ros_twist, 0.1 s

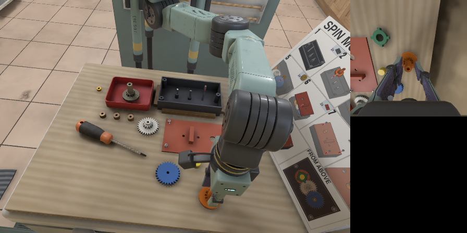R 850 225 63, 0 0 -100, 100 6 0, 29. Base. Camera 1032 135 516, -63 -3 -78, -14 99 7

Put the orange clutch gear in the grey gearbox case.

twist: {linear: {x: 0.000, y: 0.000, z: 0.000}, angular: {x: 0.00, y: 0.00, z: 0.00}}
gripper: {position: 0.008}
cmd_vel: {linear: {x: 0.000, y: 0.000}, angular: {z: 0.00}}
